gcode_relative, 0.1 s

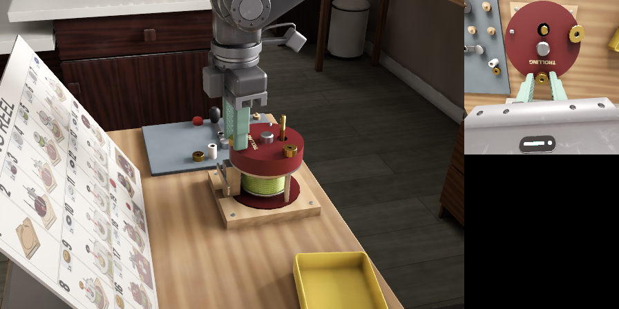R 615 144 123, 0 0 -100, -56 83 0, 26. Camera 480 811 515, 17 -83 -53, -98 -21 1

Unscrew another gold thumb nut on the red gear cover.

G91 G1 X0.0 Y0.0 Z0.0 A0.0 B0.0 C0.0 S0.4
